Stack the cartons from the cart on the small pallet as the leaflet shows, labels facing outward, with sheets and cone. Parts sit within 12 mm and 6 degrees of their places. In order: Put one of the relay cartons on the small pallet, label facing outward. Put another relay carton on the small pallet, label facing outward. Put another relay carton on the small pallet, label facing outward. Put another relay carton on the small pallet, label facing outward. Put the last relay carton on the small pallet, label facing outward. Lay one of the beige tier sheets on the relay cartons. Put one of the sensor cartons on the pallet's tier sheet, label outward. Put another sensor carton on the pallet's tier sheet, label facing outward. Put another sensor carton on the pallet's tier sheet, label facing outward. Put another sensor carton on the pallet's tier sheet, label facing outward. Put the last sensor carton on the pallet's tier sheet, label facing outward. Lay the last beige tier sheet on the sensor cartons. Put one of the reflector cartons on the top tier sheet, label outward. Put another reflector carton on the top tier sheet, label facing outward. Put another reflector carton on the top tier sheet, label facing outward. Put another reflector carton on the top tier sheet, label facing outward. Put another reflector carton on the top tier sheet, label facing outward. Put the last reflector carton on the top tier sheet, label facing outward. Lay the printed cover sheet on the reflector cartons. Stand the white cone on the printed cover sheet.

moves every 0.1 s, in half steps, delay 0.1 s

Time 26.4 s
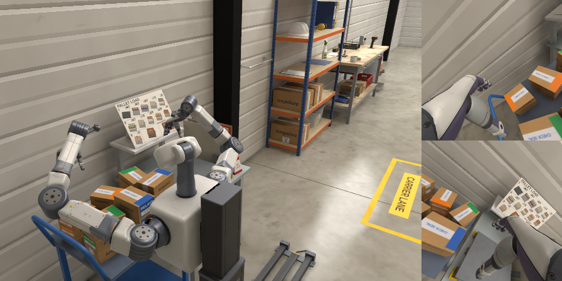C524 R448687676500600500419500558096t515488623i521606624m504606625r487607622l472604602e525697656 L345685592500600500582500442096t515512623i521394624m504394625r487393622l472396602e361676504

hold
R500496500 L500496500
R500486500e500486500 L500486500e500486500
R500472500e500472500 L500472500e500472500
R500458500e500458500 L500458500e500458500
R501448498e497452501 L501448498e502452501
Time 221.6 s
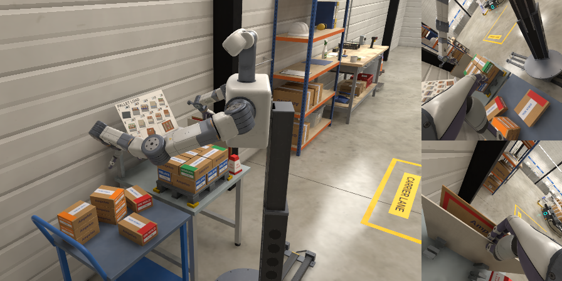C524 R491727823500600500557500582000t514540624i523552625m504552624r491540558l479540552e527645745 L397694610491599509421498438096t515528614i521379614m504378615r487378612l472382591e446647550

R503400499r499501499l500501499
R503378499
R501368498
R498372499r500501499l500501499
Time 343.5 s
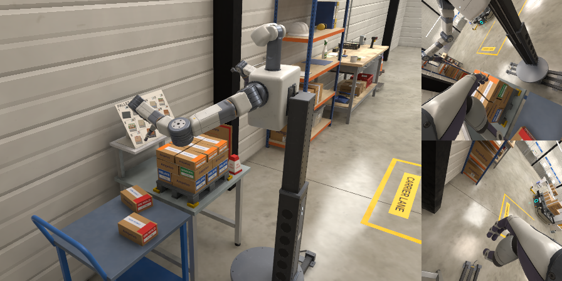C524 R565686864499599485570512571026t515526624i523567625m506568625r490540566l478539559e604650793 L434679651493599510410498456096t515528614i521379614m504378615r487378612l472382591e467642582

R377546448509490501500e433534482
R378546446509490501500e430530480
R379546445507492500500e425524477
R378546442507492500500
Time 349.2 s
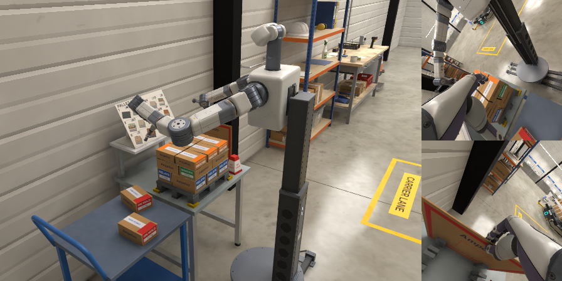C524 R499729833499600500558501582000t515537625i524552626m507552626r490540566l478539559e553645781 L434679651493599510410498456096t515528614i521379614m504378615r487378612l472382591e467642582

Rt503524489i496486494m499490494l501501497
Rt503524489i496486494m499490495r500500497
Rr500500497l501500498
Rr500500497l500500498
Rr500500497l500500498
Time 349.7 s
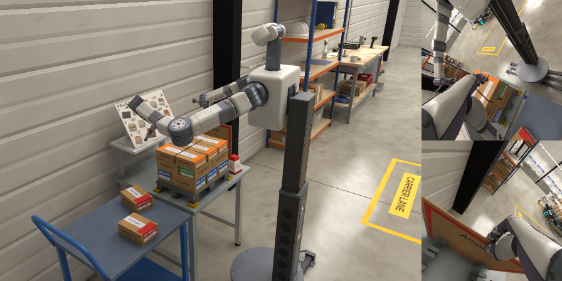C524 R499729833499600500558501582000t515539624i524551626m506551625r490540562l479540556e553645781 L434679651493599510410498456096t515528614i521379614m504378615r487378612l472382591e467642582

hold
Rr500501497l500501498
R500486500
R500462500
R500428500r500501498l500501498e521452531
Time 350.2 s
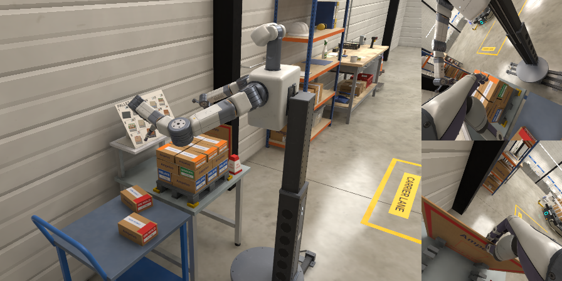C524 R499728833500600500558501582000t515539624i524551626m506551625r490541558l479541553e553645782 L434679651493599510410498456096t515528614i521379614m504378615r487378612l472382591e467642582

R500398500e526434537
R500374500
R501366498r499501499
R500372500
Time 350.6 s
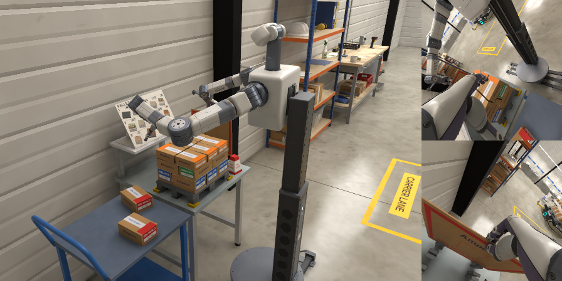C524 R499710833499600500558500582000t515539624i524551626m506551625r490542556l478542551e559633788 L434679652493599510410498456096t515528614i521379614m504378615r487378612l472382591e467642582

R500390500
R502410501e513452510
R504426505499502502500
R513436513498502508500
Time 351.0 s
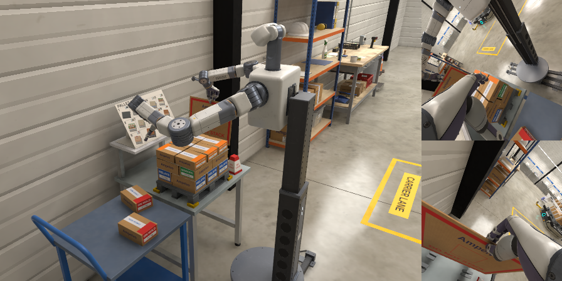C524 R499688833499600500558501582000t515539624i524551626m506552625r490542556l478542551e564623792 L434679651493599510410498456096t515528614i521379614m504378615r487378612l472382591e467642582

R524446522494502517500
R538446530490504527500
R545440537489506538500
R548436537487506544500
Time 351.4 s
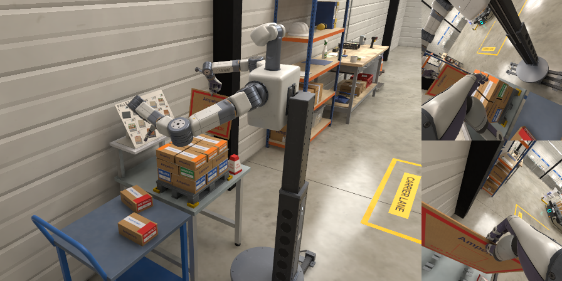C524 R502676837489599497559509581000t515539624i524551626m506552625r490542556l478542551e573617796 L433680651493599510410498456096t515528614i521379614m504378615r487378612l472382591e467641582

R545436530487506548500
R537442520486506550500
R530448512486506550500
R523458505486506550500
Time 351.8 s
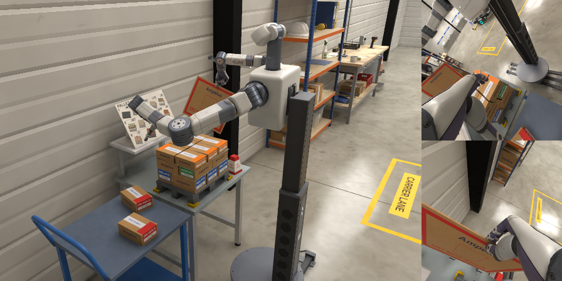C524 R510663843458590489555534576000t515539624i524551626m506552625r490542556l478542551e594615799 L434679652493599510410498456096t515528614i521379614m504378615r487378612l472382591e467641582

R517464496485506552500
R510472487485504552500
R504478479483504551500
R496488469483502551500
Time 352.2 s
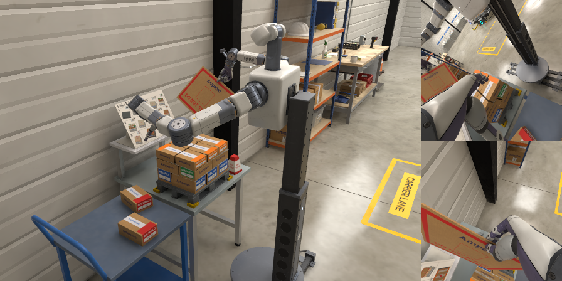C524 R512655842430569484542558570000t515539624i524551626m506552625r490542556l478542551e611617798 L434679651493599510410498456096t515528614i521379614m504378615r487378612l472382591e467641582

R486496461481502550500
R477508450480500548500
R467518442476498546500
R459532430473496547500
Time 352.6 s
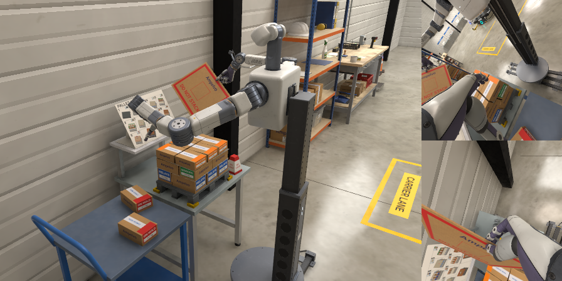C524 R509652834411540478520577561000t515539624i524550626m506552625r490542556l478542551e623619796 L434679651493599510410498456096t515528614i521379614m504378615r487378612l472382591e467641582

R450546420470494545500
R443562409469492542500
R438572403468490537500e469526509
R438578399468492532500
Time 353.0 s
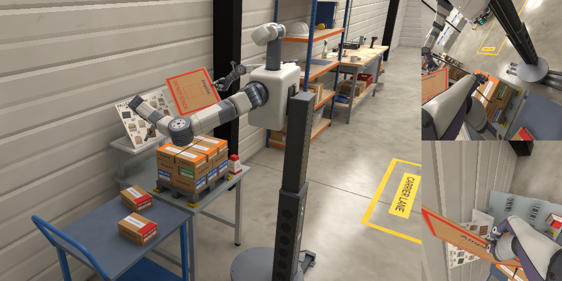C524 R500659819405507471493589545000t515538624i524550626m506551625r490542556l478542551e625622795 L434679651493599510410498456096t515528614i521379614m504378615r487378612l472382591e467641582

R444578400470494526500
R452582395472496523500
R458582389473498521500
R468580384474504519500
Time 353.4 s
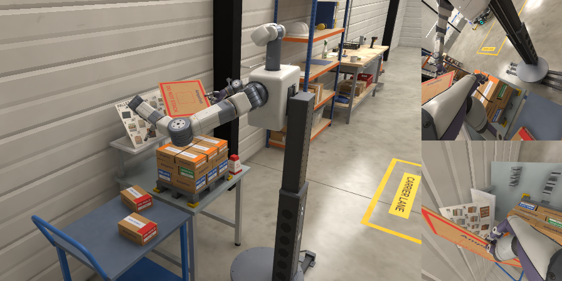C524 R489673800407482468473593526000t515538624i524550626m506551625r490542556l478542551e617632796 L433679651493599510410498456096t515528614i521379614m504378615r487378612l472382591e467642582

R483576379475510518500
R500572373478520517500
R519566371480528514500
R535558367482536510500i496486494m499491496r500501500e520606430
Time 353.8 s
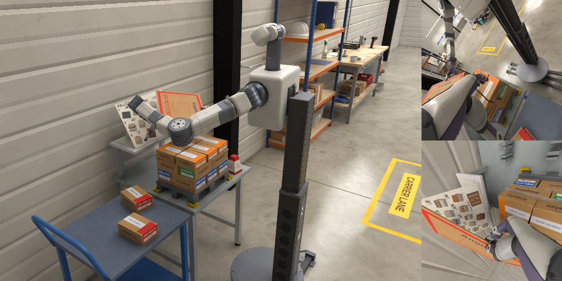C524 R484688777408466478463592512000t515538624i524550626m506551624r490542556l478542551e615655789 L433679652493599510410498456096t515528614i521379614m504378615r487378612l472382591e467642582

R547548369485544505500e515600422
R553548371487548499500
R552546373486548492500
R548548372485548486500
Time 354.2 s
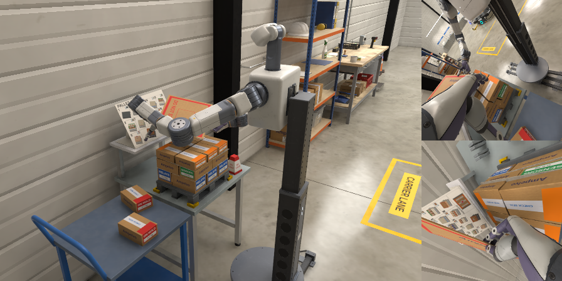C524 R493698752408462508463592513000t514537624i526547625m505552625r490543556l478542551e617674774 L434679651493599510410498456096t515528614i521379614m504378615r487378612l472382591e467642582

R542548374485546482500
R535550378484542476500
R526552385482538475500e468568358
R519548397480534476500e465550370
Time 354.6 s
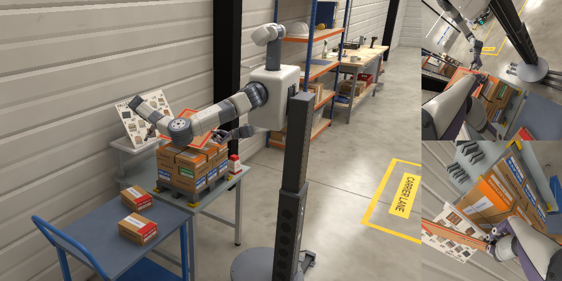C524 R502708729411476539479597513000t514537624i526547625m505552625r490543556l478542551e615693748 L434679651493599510410498456096t515528614i521379614m504378615r487378612l472382591e467642582

R511538420484526481500
R505528447488516485500
R501514475494508491500t505526489i493488494m500490495
hold
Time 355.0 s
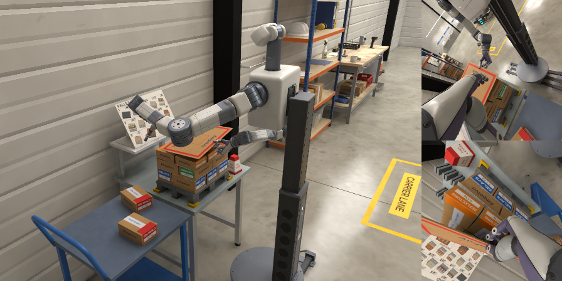C524 R505717713418494557495600504000t514537624i526547625m505552625r490543556l478542551e610701727 L433679651493599510410498456096t515528614i521379614m504378615r487378612l472382591e467642582

hold
hold
R500500500t506527488i493487493m499491495
hold
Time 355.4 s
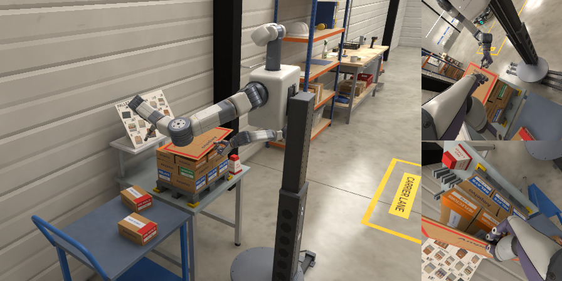C524 R505718712419496558497600503000t514537624i526548625m507551625r490543556l478542551e609701725 L434679652493599510410498456096t515528614i521379614m504378615r487378612l472382591e467642582

R500506500498500503500
R500518500495498509500
R500530500492496514500
R500538500488496519500
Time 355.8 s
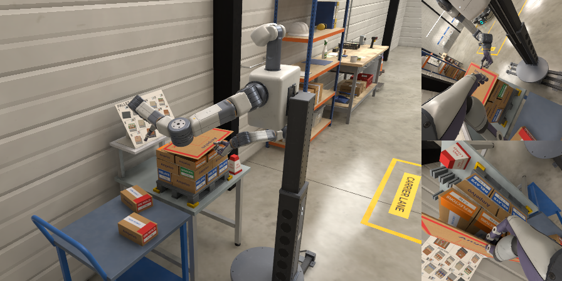C524 R505719712419495558494600501000t514537624i524549625m508551625r490543556l478542551e610701726 L433679651493599510410498456096t515528614i521379614m504378615r487378612l472382591e467642582

R500540500490496520500
R500536500492496516500
R501530498495496511500
R500526500t506527488i495487494m498492496e499498509
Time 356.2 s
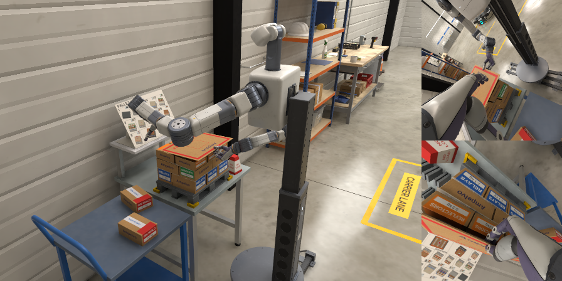C524 R505726712418488556482598494000t514537624i524549625m508551625r490543556l478542551e613700729 L434679651493599510410498456096t515528614i521379614m504378615r487378612l472382591e467642582

R500524500499500502500t504517494i497492497m499495498e494500506
Rt501503499i499499499m500499499e496500502
Rt500498500i499502500m500501500
Rt500496500i500504500m500503500
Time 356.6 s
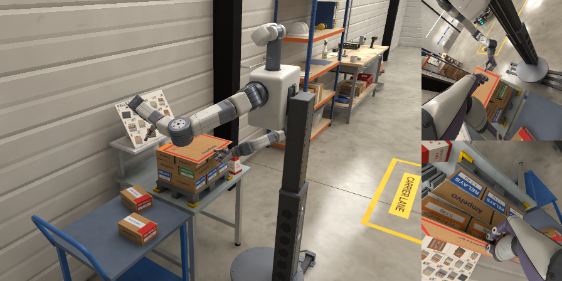C524 R505730712418487556480598493000t515537624i525549625m508552625r490543556l478542551e613700729 L434679651493599510410498456096t515528614i521379614m504378615r487378612l472382591e467642582

Rt500493500i500509500m501510500r500499501l500499501
Rt500493500i500513501m500510500r500499502l500500503
Rt500498500i499509500m499507500r500498506l500499503
Rm498502500r500499504l501498506
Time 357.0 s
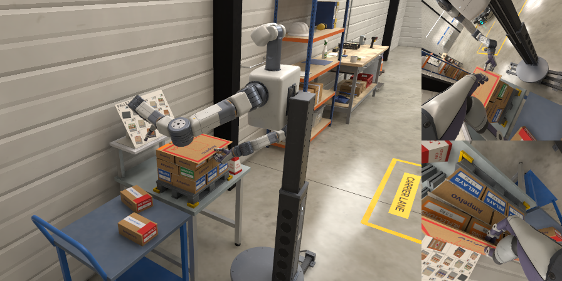C524 R505730712418487556480598493013t514530624i525557625m508560625r490542557l478541552e613700729 L434679651493599510410498456096t515528614i521379614m504378615r487378612l472382591e467642582

R507500497r500497504
R520500486m499499500r500498503l500500503
R531500477r500499503l500500502
R531498477499500497500
